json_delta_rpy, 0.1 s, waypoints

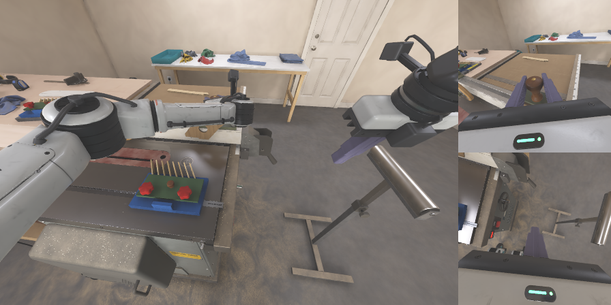R 405 -261 1115, 31 1 -95, 0 -100 -1, 0. L 733 64 1106, 89 37 -28, 38 -92 0, 40. Base. Head 0 44. Camera 152 1 1375, 72 0 -69, 0 -100 0

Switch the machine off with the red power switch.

{"right": {"position": {"x": -0.6, "y": -1.7, "z": -0.1}, "rotation": {"roll": 0.1, "pitch": 0.0, "yaw": 0.0}, "grip": 0.31}, "left": {"position": {"x": -0.1, "y": -4.4, "z": 0.0}, "rotation": {"roll": -0.1, "pitch": 0.0, "yaw": -1.4}, "grip": 0.58}, "base": {"forward": 0.0, "left": -0.3, "turn_left": -0.1}, "head": {"pan": 0.9, "tilt": -0.2}}
